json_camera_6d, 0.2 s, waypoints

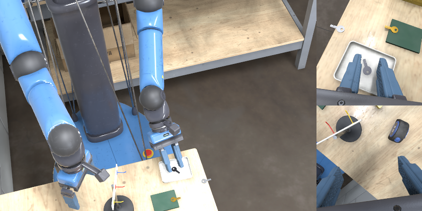R -200 215 1378, 6 61 79, -31 76 -56, 94. L 49 184 1623, 30 93 22, -92 35 -20, 28. Camera 1433, -6 -61 -79
{"right": {"position": [-0.200, 0.215, 1.378], "rotation": [0.949, 0.213, -0.234, -0.311, 0.765, -0.564], "gripper": 0.094}, "left": {"position": [0.049, 0.184, 1.623], "rotation": [0.264, 0.142, -0.954, -0.916, 0.346, -0.202], "gripper": 0.028}}

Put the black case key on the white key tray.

{"right": {"position": [-0.200, 0.214, 1.378], "rotation": [0.949, 0.213, -0.234, -0.311, 0.765, -0.565], "gripper": 0.094}, "left": {"position": [0.046, 0.166, 1.605], "rotation": [0.263, 0.143, -0.954, -0.916, 0.346, -0.201], "gripper": 0.028}}
